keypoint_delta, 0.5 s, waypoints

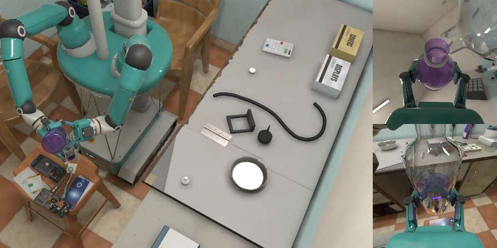R -383 1295 723, 73 34 -60, -63 0 -77, 58. L -390 1120 675, -78 -33 -53, 13 75 -65, 69. Camera 1403, 4 83 56, 100 -5 0

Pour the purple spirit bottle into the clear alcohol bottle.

R500500500494499493506499508 L500499501498485509500507501
